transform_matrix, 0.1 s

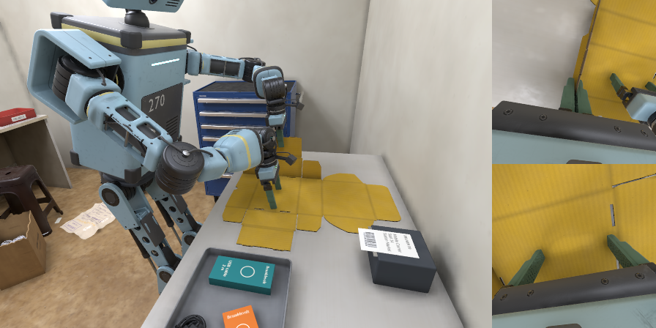R 480 -37 17, 22 0 -98, 1 -100 0, 110. L 473 144 135, 14 2 -99, 2 -100 -2, 2. Base. Camera 595 -809 518, -24 87 -44, 97 25 -5
right matrix: 0.976 0.011 0.217 0.480 0.011 -1.000 0.002 -0.037 0.217 0.000 -0.976 0.017; gripper: 0.110
left matrix: 0.990 0.016 0.139 0.473 0.013 -1.000 0.017 0.144 0.139 -0.015 -0.990 0.135; gripper: 0.002
base: 0.000 0.000 0.000

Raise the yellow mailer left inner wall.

right matrix: 0.977 0.010 0.212 0.479 0.009 -1.000 0.003 -0.037 0.212 -0.001 -0.977 0.007
left matrix: 0.990 0.016 0.141 0.474 0.011 -0.999 0.034 0.119 0.141 -0.032 -0.989 0.138; gripper: 0.042
